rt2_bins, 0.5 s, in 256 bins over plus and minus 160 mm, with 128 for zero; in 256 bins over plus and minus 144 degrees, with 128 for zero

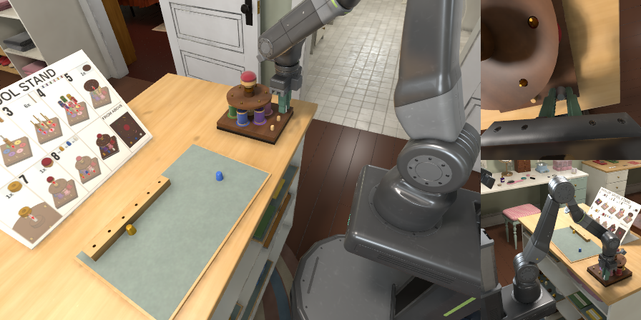R 431 -199 46, 0 0 -100, -18 -98 0, 17. Base. Camera 225 498 541, 34 -62 -71, -90 -42 -6

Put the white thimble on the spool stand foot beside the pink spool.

0 128 129 129 128 128 128 180 128 128 128
